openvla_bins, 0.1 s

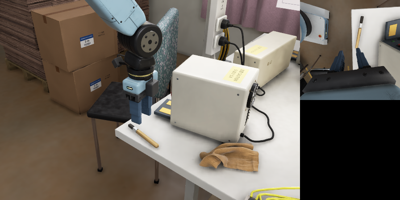R -24 40 782, 0 85 53, 54 -45 71, 38. Camera 1335, 0 -85 -53

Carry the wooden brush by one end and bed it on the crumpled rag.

134 133 135 129 141 136 104
